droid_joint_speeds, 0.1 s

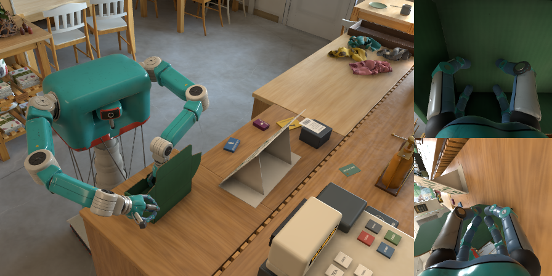R joints 79 43 -58 48 -54 73 -23, 643 -168 966, 10 77 -64, -77 -35 -54, 11, tips 0 -13 123, 13 0 123, 0 12 123, -13 0 123. L joints 92 23 -88 82 -87 75 43, 455 8 815, 0 0 -100, 82 -57 0, 62, tips 0 38 124, 37 0 123, 0 -37 123, -37 0 123. Torso joints 371. Base. Camera 1348 -644 1973, -55 55 -63, 68 73 5

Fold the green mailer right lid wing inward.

[-0.05, 0.07, 0.00, 0.17, -0.01, -0.06, 0.07, 0.91, 0.000, 0.000, 0.000, 0.000, 0.000, 0.000, 0.000, 0.000, 0.000, 0.000, 0.000, 0.000, 0.00, 0.00, 0.00, 0.00, 0.00, 0.00, 0.00, 0.48, 0.000, 0.000, 0.000, 0.000, 0.000, 0.000, 0.000, 0.000, 0.000, 0.000, 0.000, 0.000, 0.000, 0.000, 0.000, 0.00]
